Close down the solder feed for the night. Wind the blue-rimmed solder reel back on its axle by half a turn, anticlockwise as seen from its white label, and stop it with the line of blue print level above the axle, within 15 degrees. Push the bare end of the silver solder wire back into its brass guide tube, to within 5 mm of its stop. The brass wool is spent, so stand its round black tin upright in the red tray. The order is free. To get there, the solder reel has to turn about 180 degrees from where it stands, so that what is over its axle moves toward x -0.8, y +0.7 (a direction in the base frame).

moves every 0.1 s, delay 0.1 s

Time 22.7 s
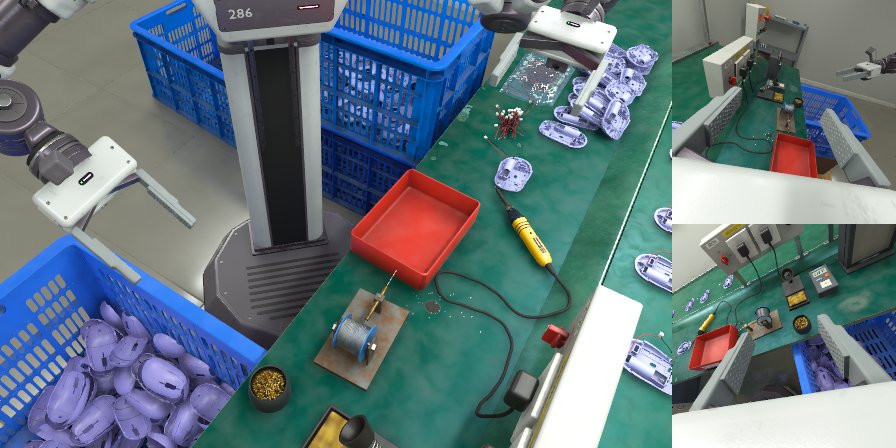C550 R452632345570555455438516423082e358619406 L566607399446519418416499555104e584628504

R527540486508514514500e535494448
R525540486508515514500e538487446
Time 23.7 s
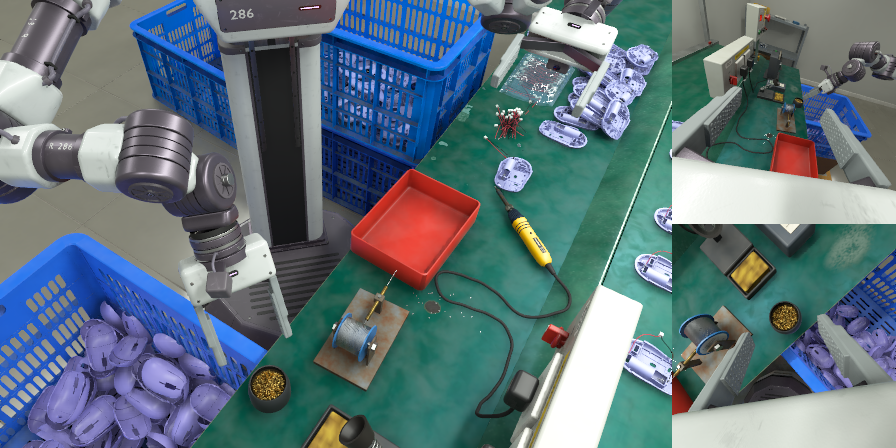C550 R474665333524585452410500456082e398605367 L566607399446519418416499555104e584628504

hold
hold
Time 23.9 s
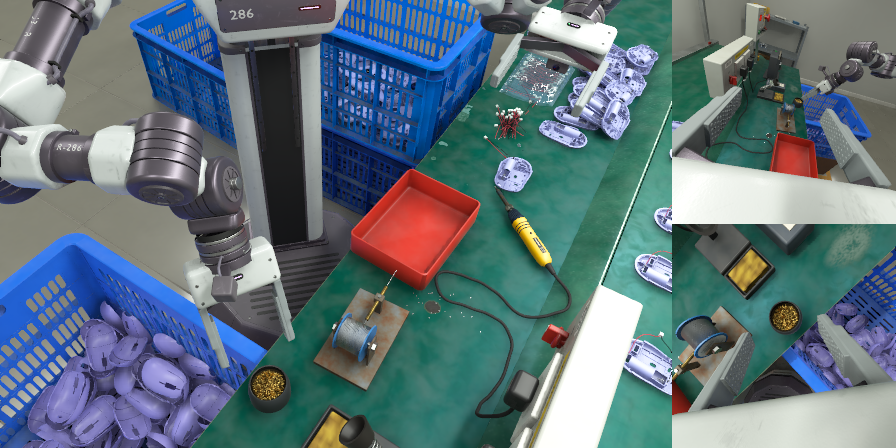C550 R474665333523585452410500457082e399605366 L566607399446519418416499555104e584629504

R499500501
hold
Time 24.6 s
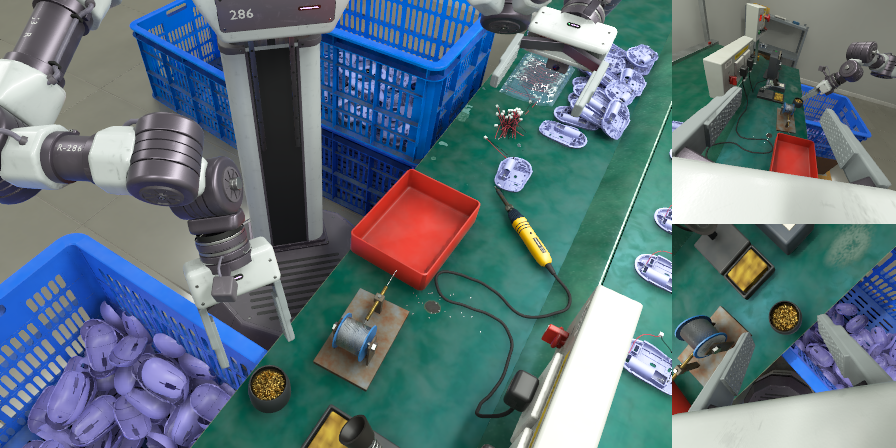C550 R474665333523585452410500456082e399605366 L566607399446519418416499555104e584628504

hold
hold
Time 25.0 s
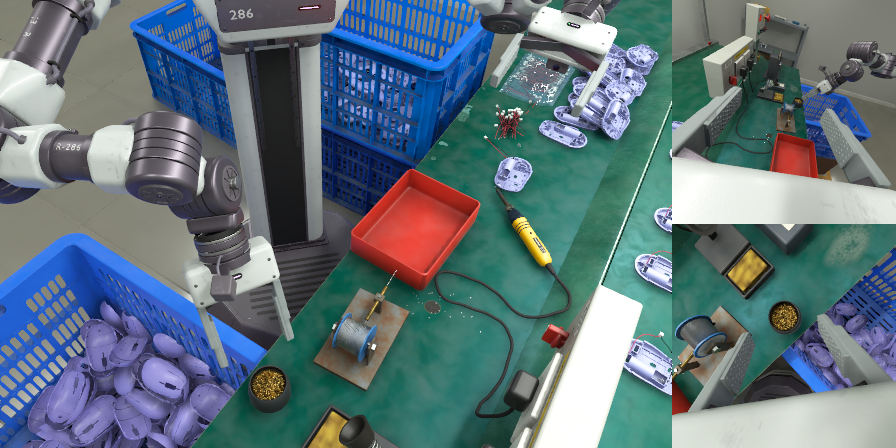C550 R474665333523585452410500456081e399605367 L566607399446519418416499555104e584628504

R503525493e499507503
R504524491
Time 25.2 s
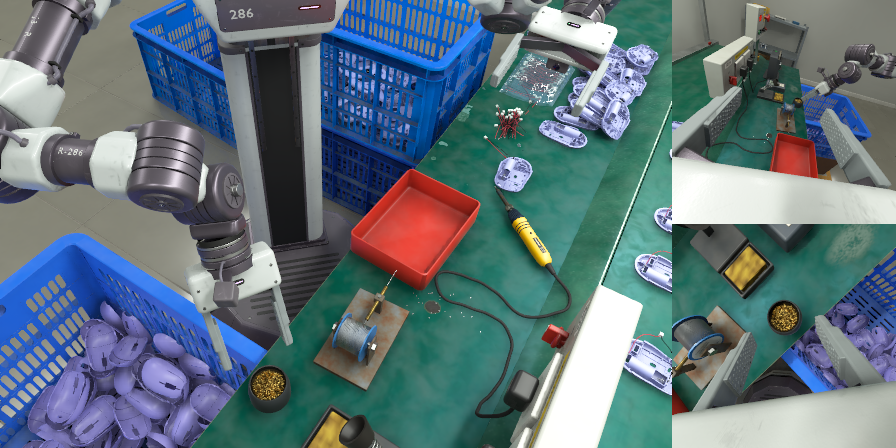C550 R475670332523585453410500456075e399606367 L566607399446519418416499555104e584628504

R504524490
R504523489
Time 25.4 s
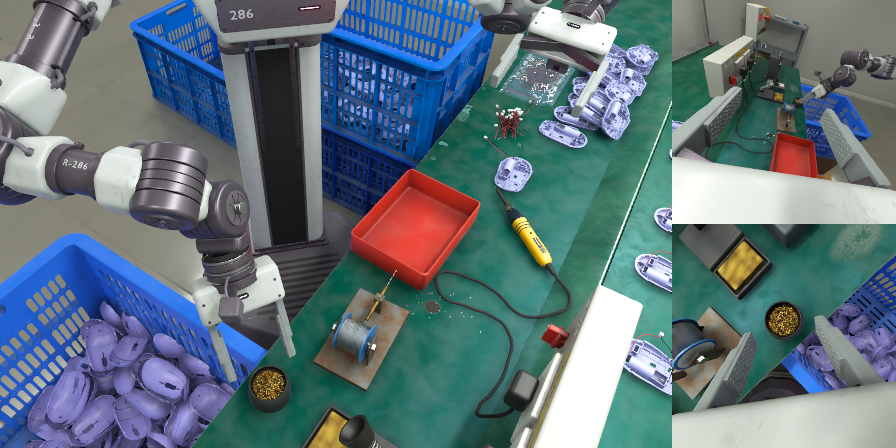C550 R476675329523585453410500456075e399609368 L566607399446519418416499555104e584629504

R504520490
R504516493
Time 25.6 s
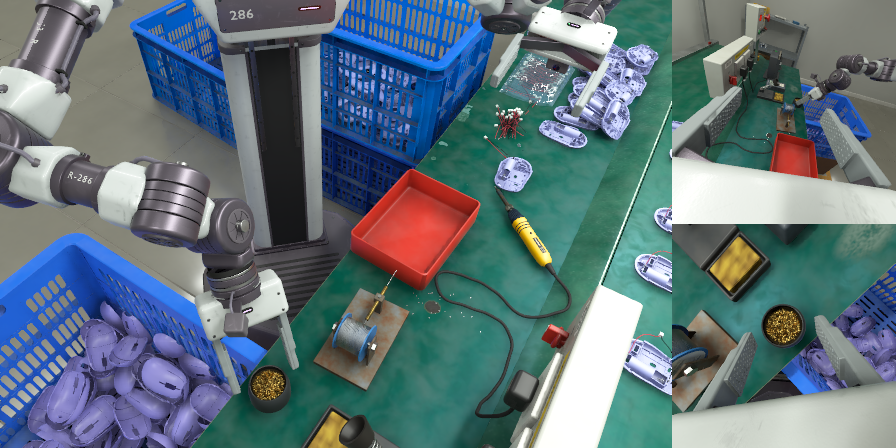C550 R477679327522585453410500457075e399611369 L566607399446519418416499555104e584629504

R502508497
hold
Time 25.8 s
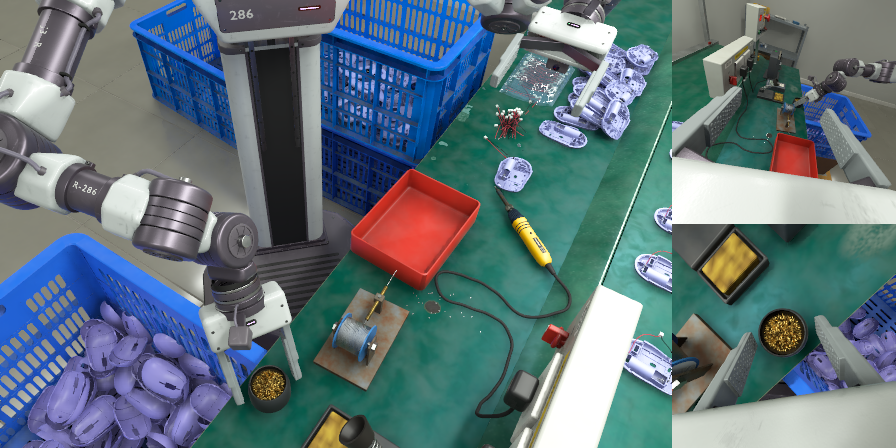C550 R478683326523585453410500456075e400612369 L566607399446519418416499555104e584629504

hold
R499500501500500500471
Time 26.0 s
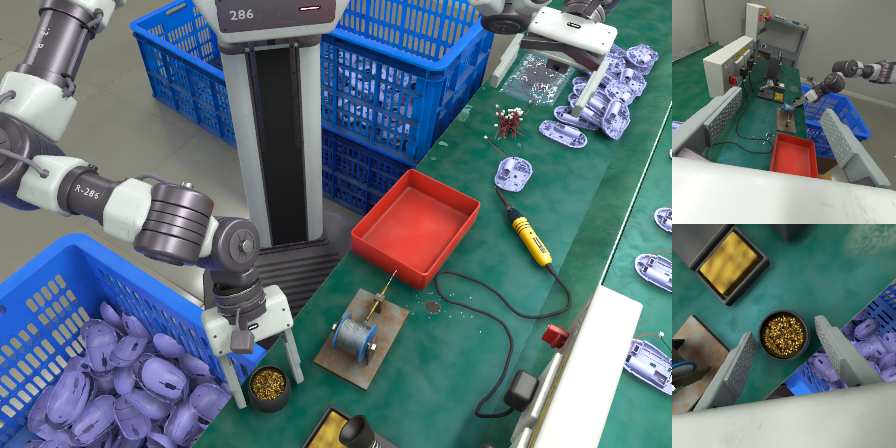C550 R478683326523585453410500456075e400612369 L566607399446519418416499555104e584629504

hold
hold
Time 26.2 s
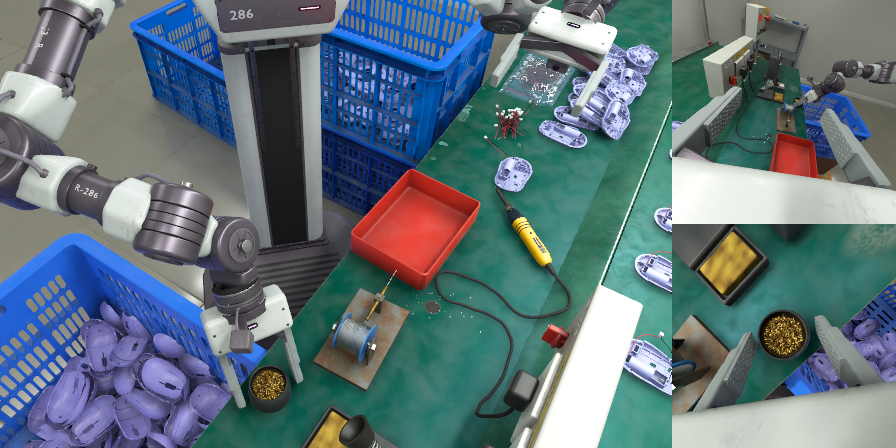C550 R478683326523585453410500456072e400612369 L566607399446519418416499555104e584629504

hold
hold
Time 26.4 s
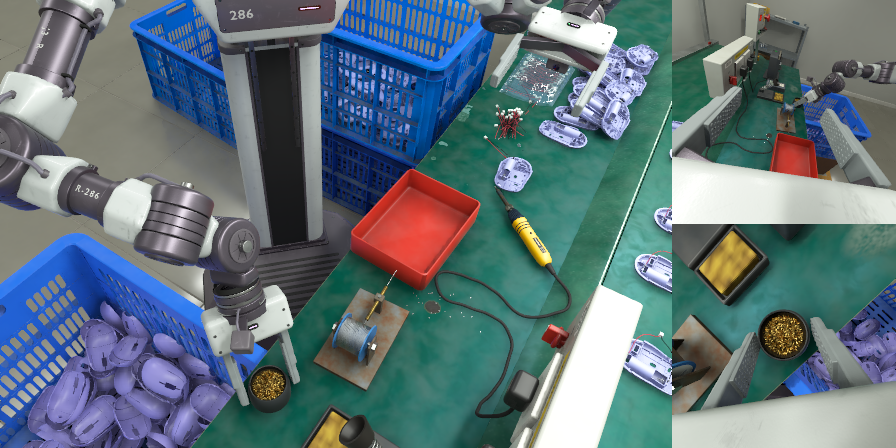C550 R478683326523585453410500456057e400612369 L566607399446519418416499555104e584629504

hold
hold
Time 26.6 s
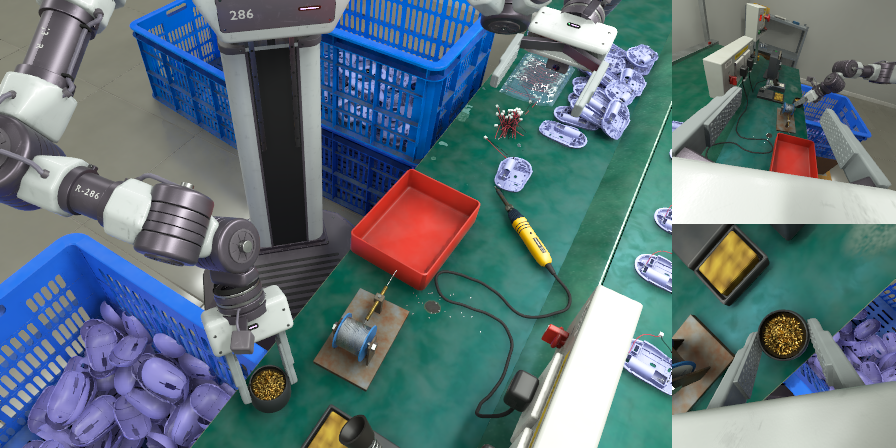C550 R478683326523585453410500456057e400612369 L566607399446519418416499555104e584629504

hold
hold
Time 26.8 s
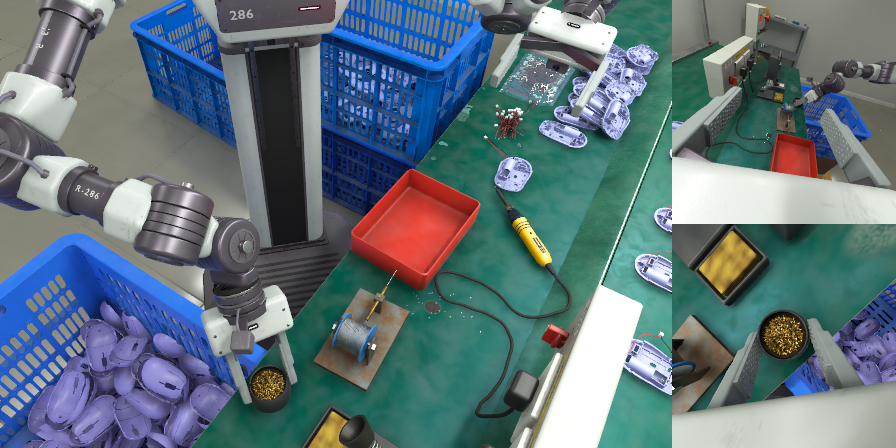C550 R478683326523585453410500456057e400612369 L566607399446519418416499555104e584629504

hold
R499486501
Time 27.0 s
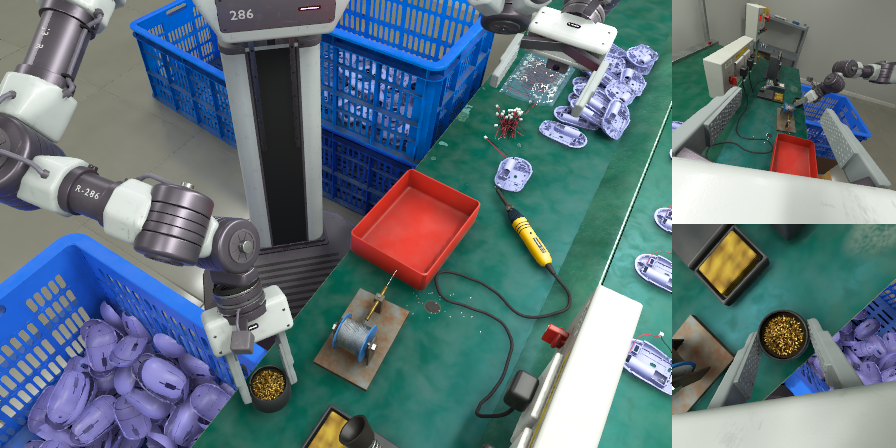C550 R478683326523585453410500456056e400612369 L566607399446519418416499555104e584629504

R499472501
R503457503500499499500
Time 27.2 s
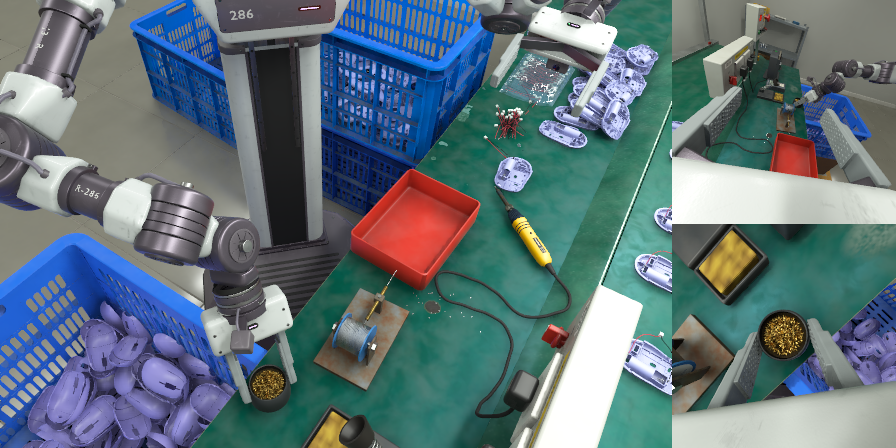C550 R478680326523585453410500456056e400610368 L566607399446519418416499555104e584629504

R507451509500497500500e509467484
R516452519500493500500e513457481
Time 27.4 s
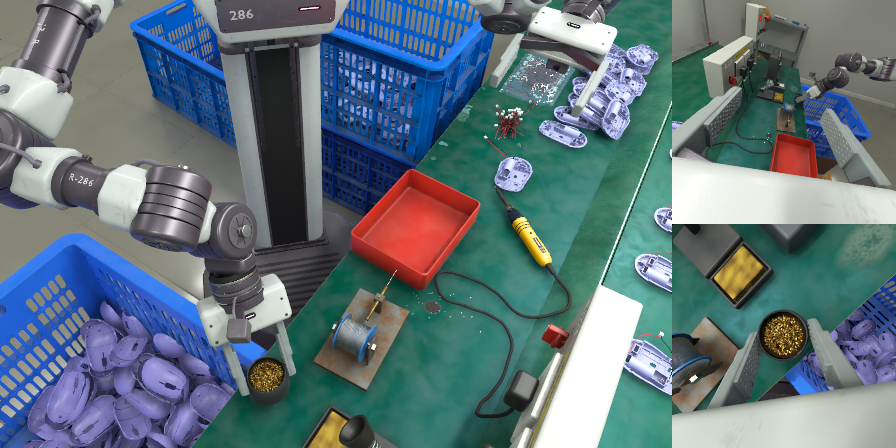C550 R478672326524585453411500455056e401605366 L566607399446519418416499555104e584629504

R523458529500489500500e517450481
R530469537500487500500e522452483
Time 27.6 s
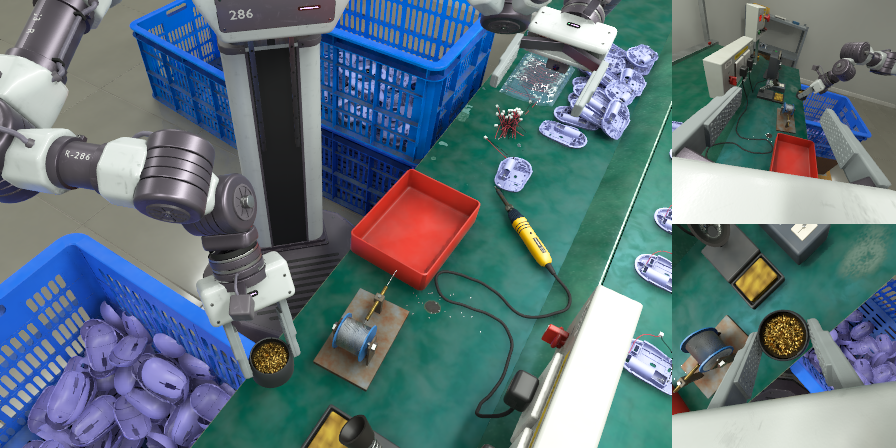C550 R482663331526585454413500451056e404595362 L566607399446519418416499555104e584628504

R533478542500486500500e528454486
R535488545500485501500e535465490
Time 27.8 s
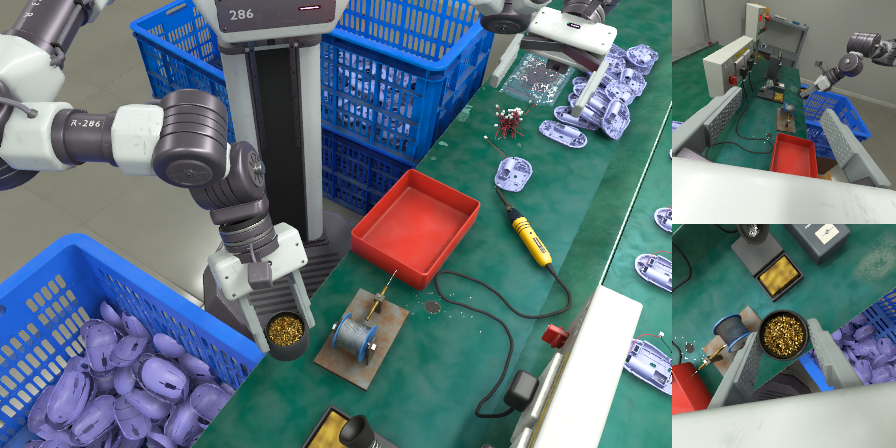C550 R488657338530585456418500443056e410586359 L566607399446519418416499555104e584628504

R535495546500485501500e537475493
R536498547501485500500e538485497
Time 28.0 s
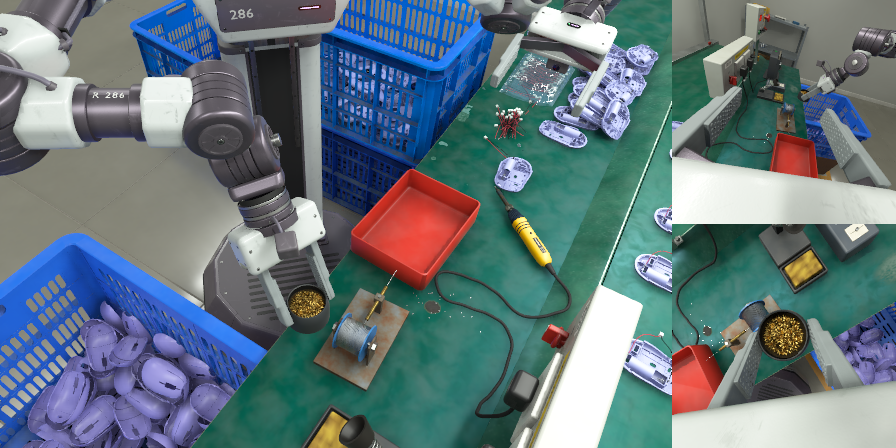C550 R495655347534585460424499435056e417581357 L566607399446519418416499555104e584628504

R535499547501486500500e539494499
R534499546500486500500e539498500
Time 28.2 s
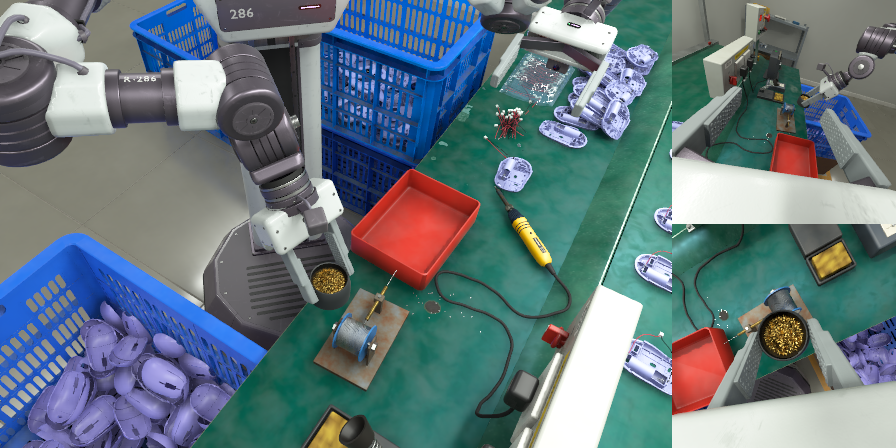C550 R504655358539585465433500426056e425579357 L566607399446519418416499555104e584628504

R535499546500485499500
R535500546500486499500
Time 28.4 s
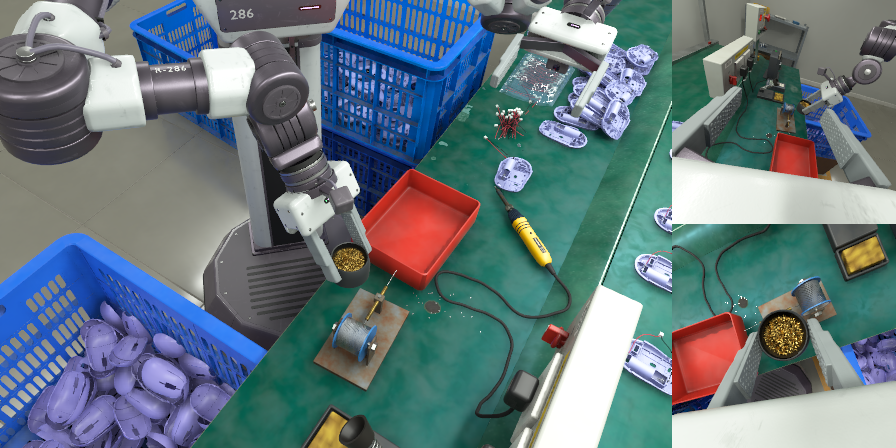C550 R510655365541585467439499421056e433579358 L566607399446519418416499555104e584628504

R534503546500486500500
R534508546500485500500
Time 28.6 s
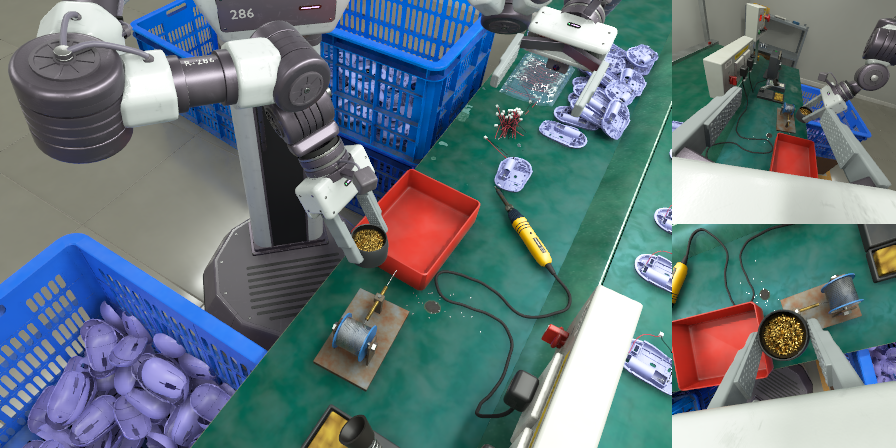C550 R517656374545585472447500415056e442580359 L566607399446519418416499555104e584628504

R533512544500485500500
R529516540500487499500
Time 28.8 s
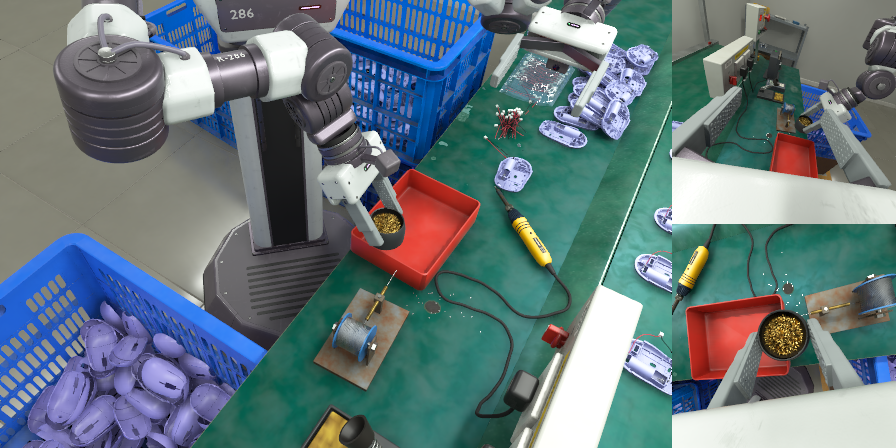C550 R524658383547585477456499410056e449584362 L566607399446519418416499555104e584628504

R525517535500488499500
R518515527500490499500
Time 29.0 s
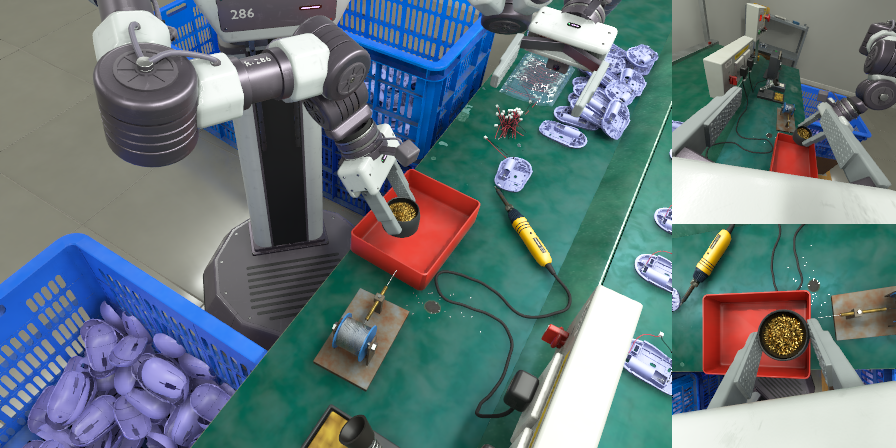C550 R530662391549585481464499407056e454588364 L566607399446519418416499555104e584628504

R512511518500493500500
R505506509
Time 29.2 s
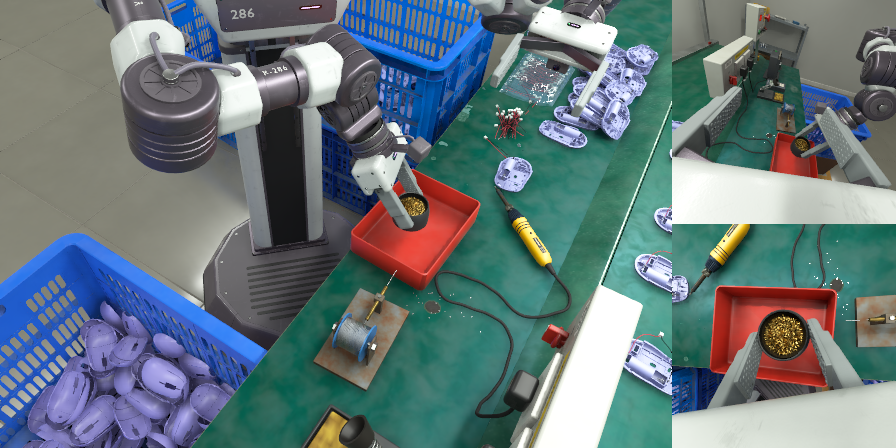C550 R534665397550585484471499404056e456591366 L566607399446519418416499555104e584628504

hold
hold
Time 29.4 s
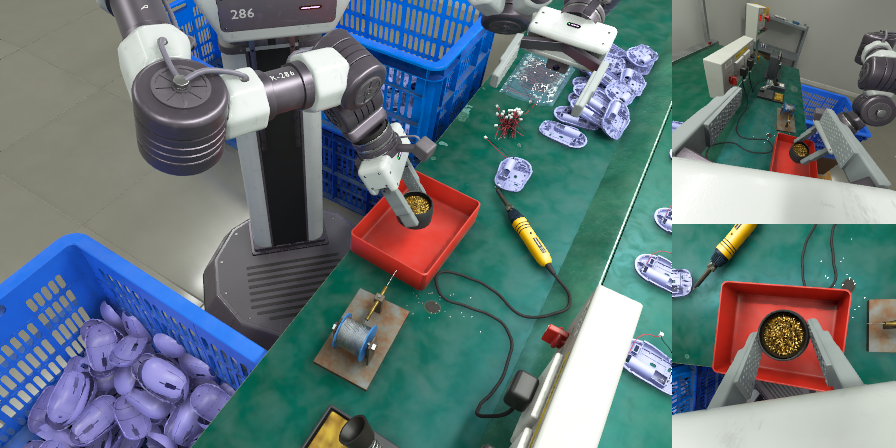C550 R535666397550585485472499404056e457592366 L566607399446519418416499555104e584628504

hold
hold
R499508501
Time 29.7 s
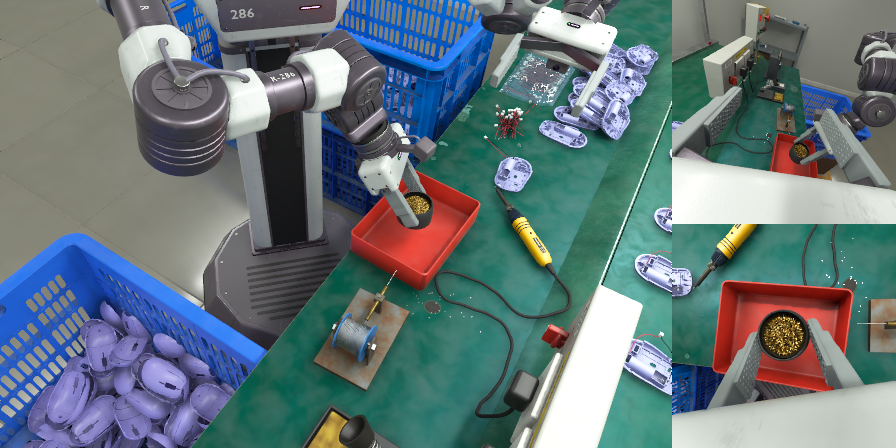C550 R535666397550585485472500404056e457592366 L566607399446519418416499555104e584628504

R498519501
R498528501
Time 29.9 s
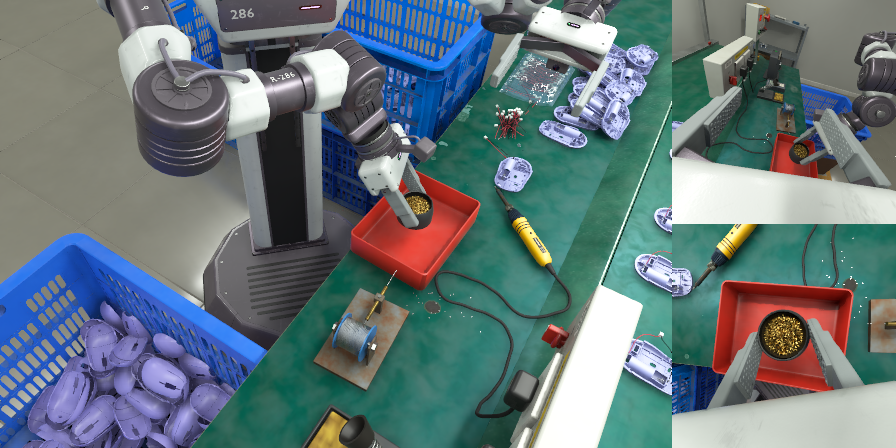C550 R535668397550585485472499404056e456595367 L566607399446519418416499555104e584628504

R498529501
R499524501
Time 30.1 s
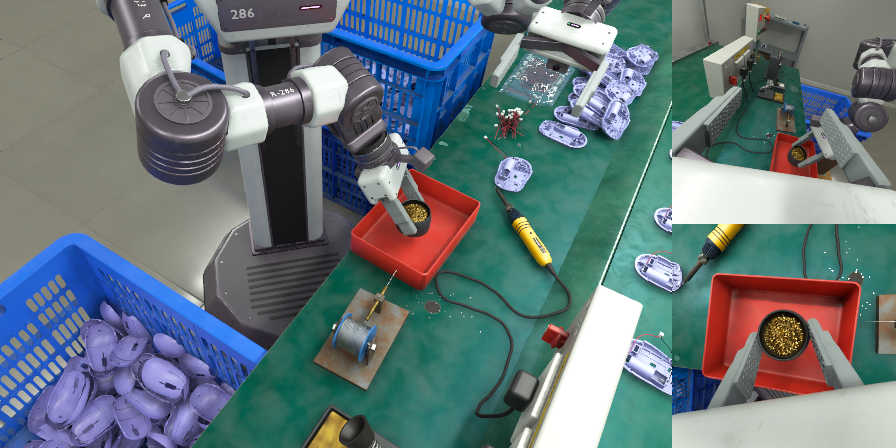C550 R535674397550585485472499404056e454600367 L566607399446519418416499555104e584628504

R498517501
R499510500
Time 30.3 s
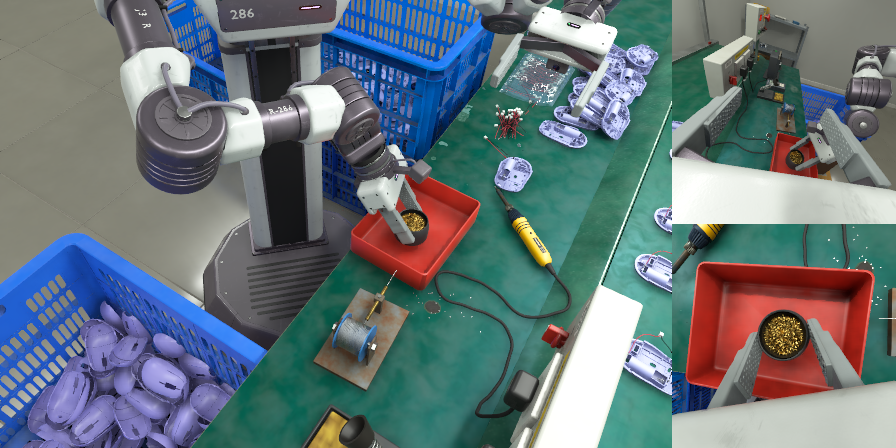C550 R535679397550585485472499404056e453603368 L566607399446519418416499555104e584628504

R499507500500500499519
R499504501
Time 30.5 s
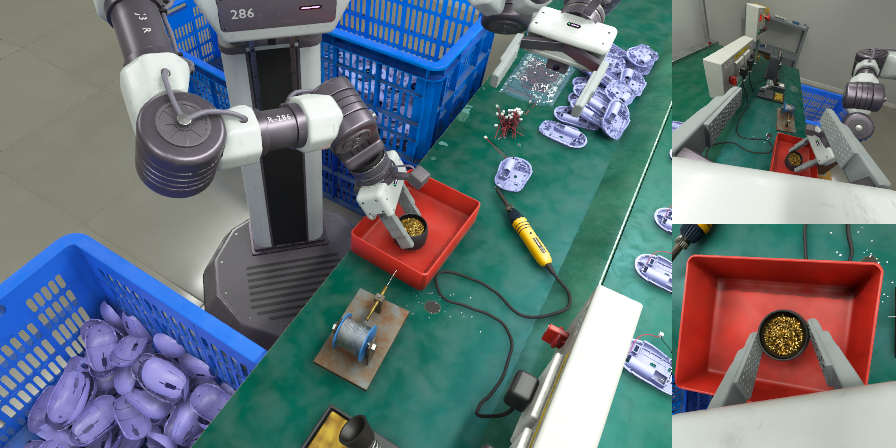C550 R535681397550585485472499404056e452604368 L566607399446519418416499555104e584628504

hold
hold
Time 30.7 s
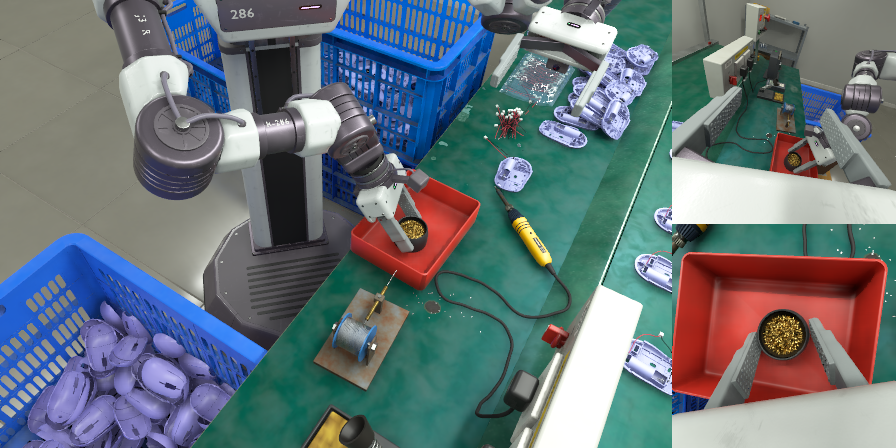C550 R535682397551585485472500404073e452605368 L566607399446519418416499555104e584628504

hold
hold
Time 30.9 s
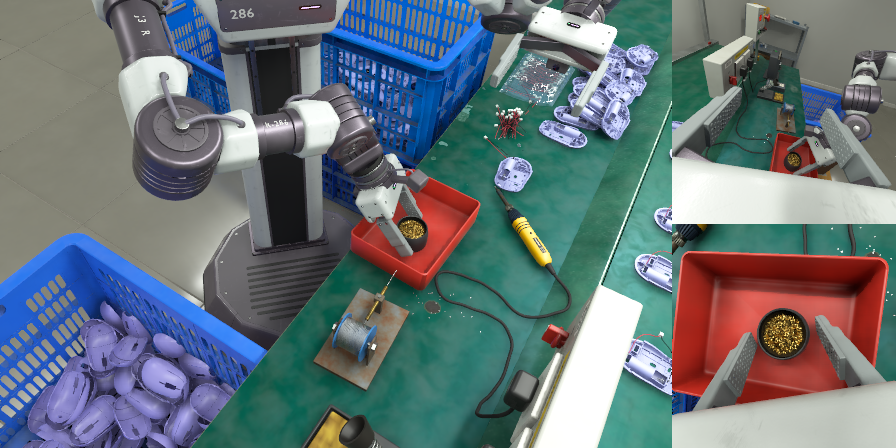C550 R535682397551585485472500404076e452605368 L566607399446519418416499555104e584628504

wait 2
R498487501
R497473500500499501500
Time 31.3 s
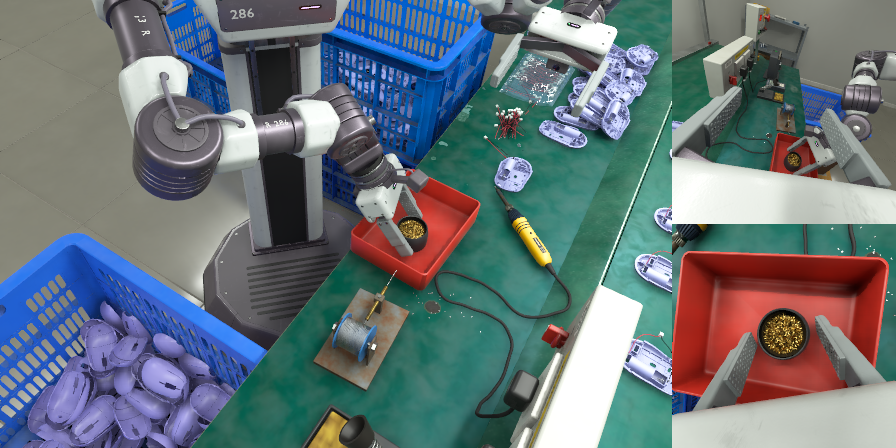C550 R534682397551585485472500404076e452604368 L566607399446519418416499555104e584628504

R496462497497495502500
R494461494493489503500
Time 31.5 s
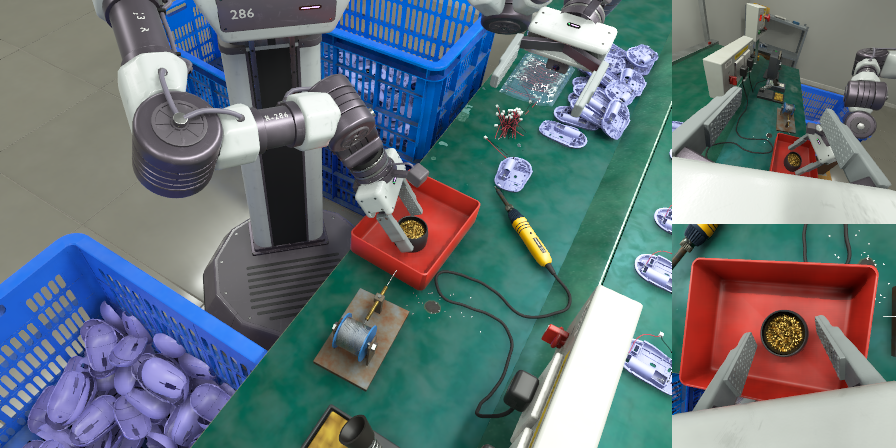C550 R534675397551585485473499404076e453598367 L566607399446519418416499555104e584628504

R491471489490483505500
R490484485487478507460
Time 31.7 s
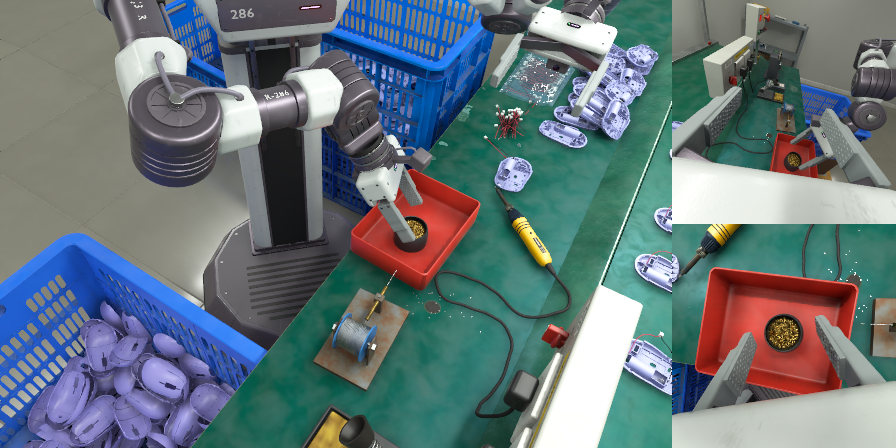C550 R533668396550585485482493402076e454591365 L566607399446519418416499555104e584628504

R490495483486476508460e496478494
R491500484486476507460
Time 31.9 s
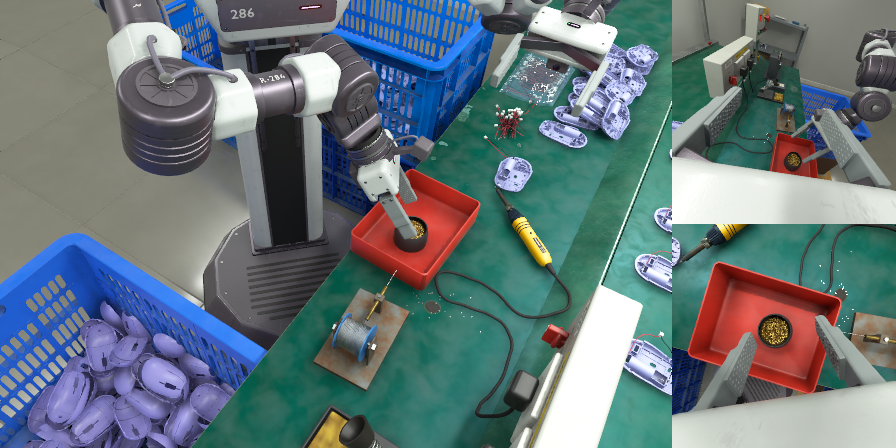C550 R531666392547587485503481402066e453587363 L566607399446519418416499555104e584629504

R490503483485476507460
R490504483485476507460
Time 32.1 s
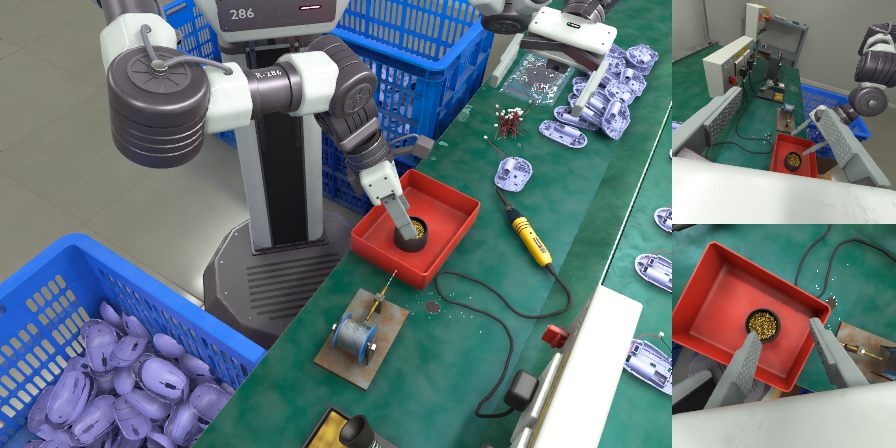C550 R529666388546587484520472406048e451584363 L566607399446519418416499555104e584628504

R490505483485476507468
R491504483486475507500
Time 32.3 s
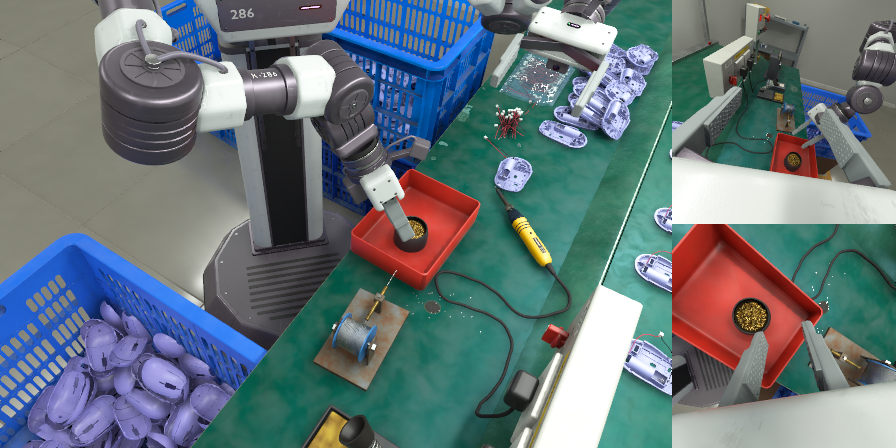C550 R528667385545588482533466412034e450583362 L566607399446519418416499555104e584628504

R491505484486476507500
R491504483486476507500
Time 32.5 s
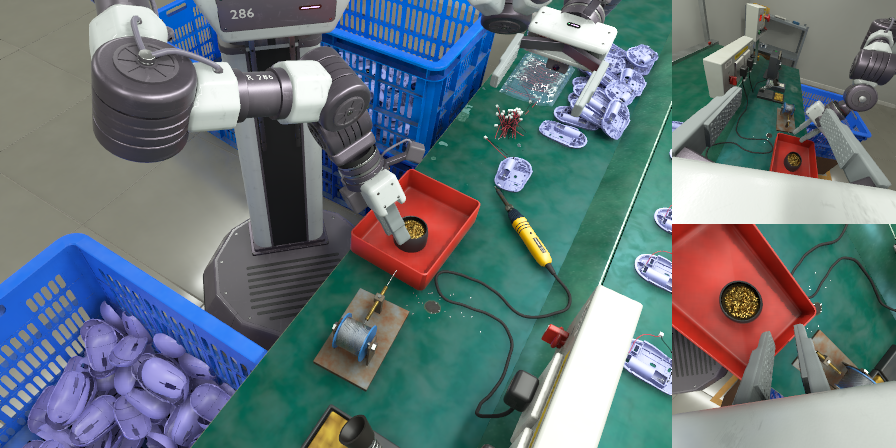C550 R526668382543588482549460423017e449581361 L566607399446519418416499555104e584628504

R491504484487478507500
R492503486488480506500
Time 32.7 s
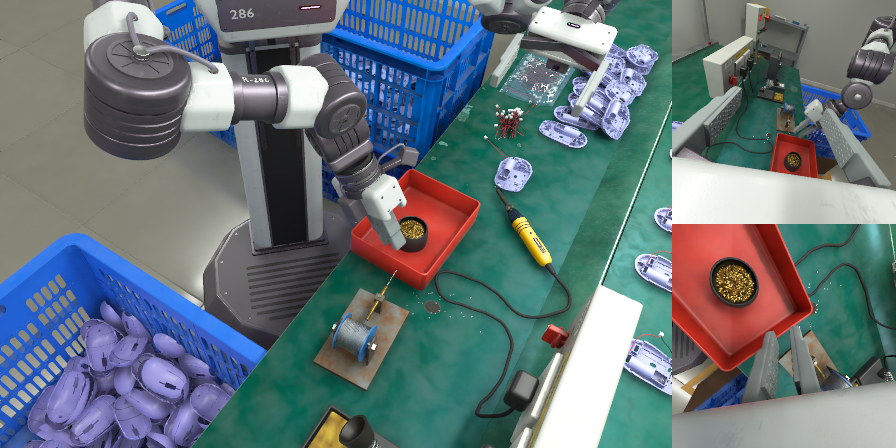C550 R524669378542588480563455436016e448580361 L566607399446519418416499555104e584628504

R494502490491484504500
R495501492493489503500
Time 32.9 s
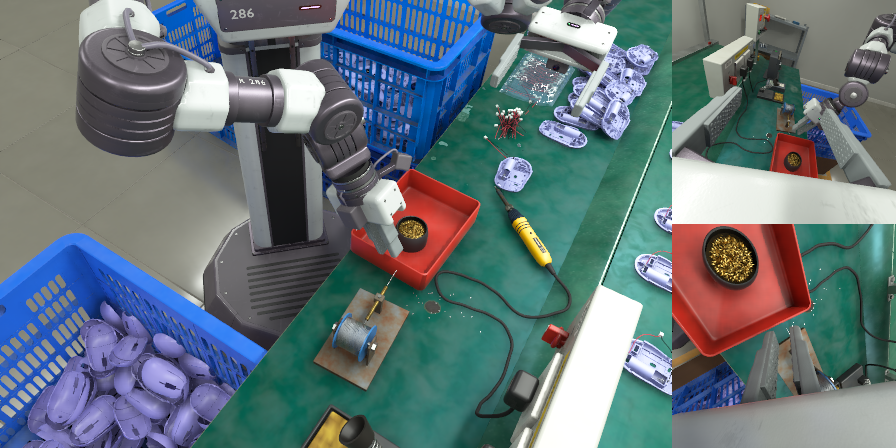C550 R523670376541588479572454449016e447579361 L566607399446519418416499555104e584628504

R497500496496494502500
hold
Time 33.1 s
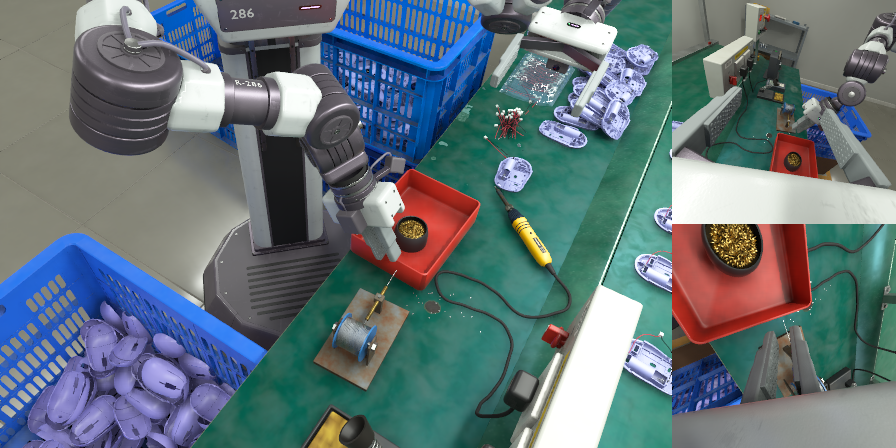C550 R522671374541588478576453455016e447578360 L566607399446519418416499555104e584628504

R499500501500500500500
hold
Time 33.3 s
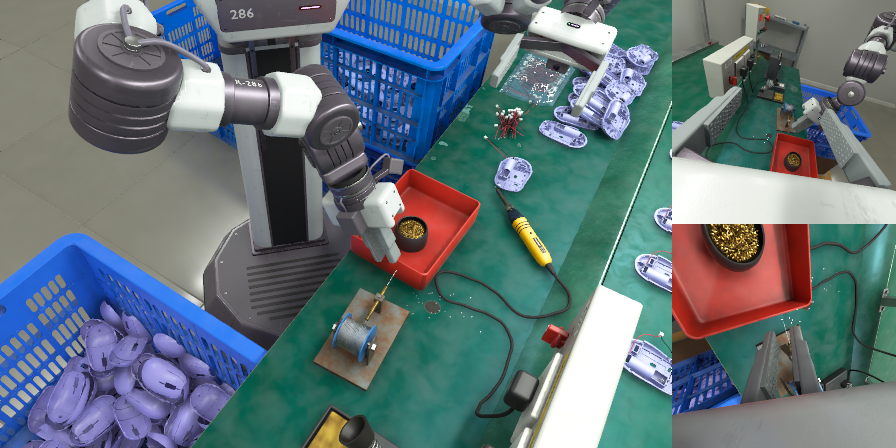C550 R522671374541588478577453457016e447578361 L566607399446519418416499555104e584628504

hold
R503507498
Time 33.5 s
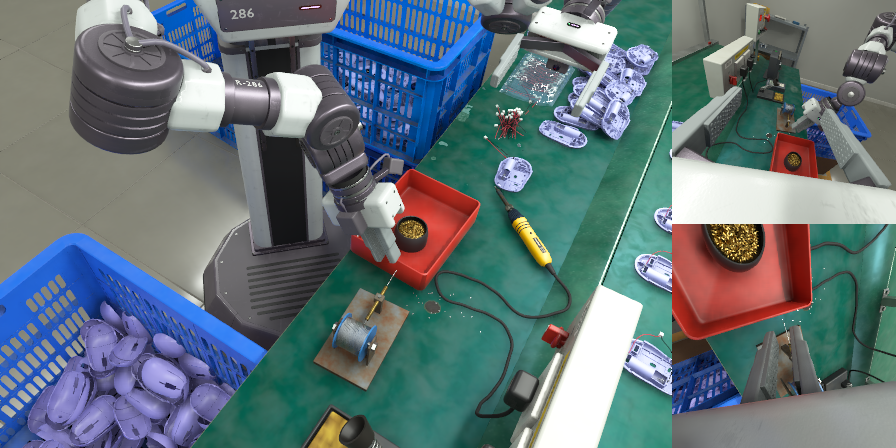C550 R522671374541588478577453456016e447578360 L566607399446519418416499555104e584628504

R506514496
R507517496
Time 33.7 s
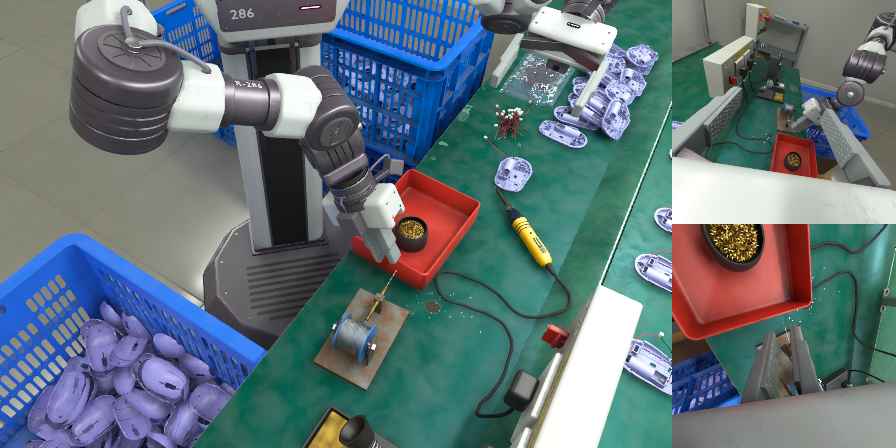C550 R523673373541588478577453456016e447581361 L566607399446519418416499555104e584628504

R507515496
R506512497
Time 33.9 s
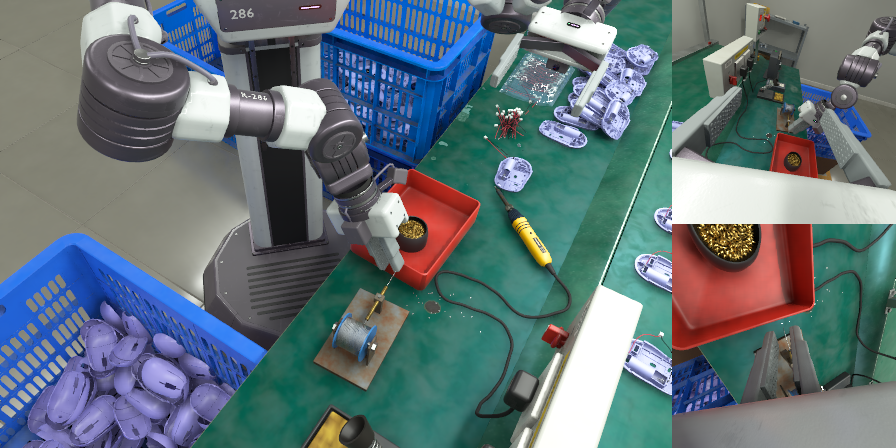C550 R525676372541589478577453456016e448583361 L566607399446519418416499555104e584628504

R504509498
R501505500
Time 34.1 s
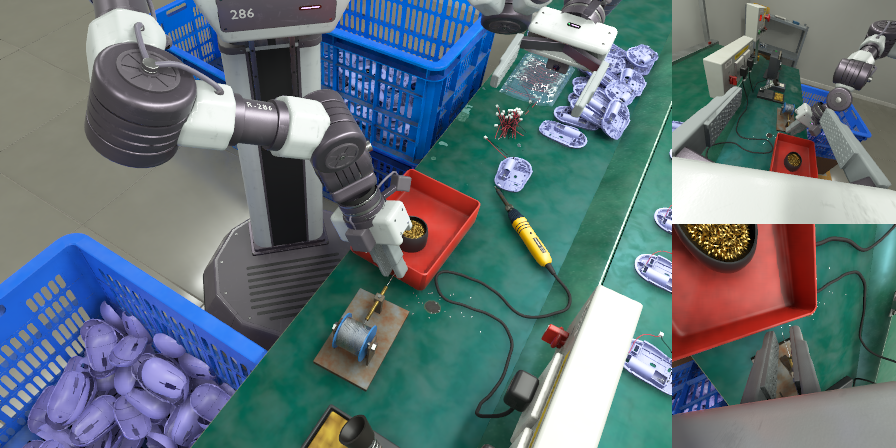C550 R526679372541588478577453456016e449585362 L566607399446519418416499555104e584628504

R500501500
hold
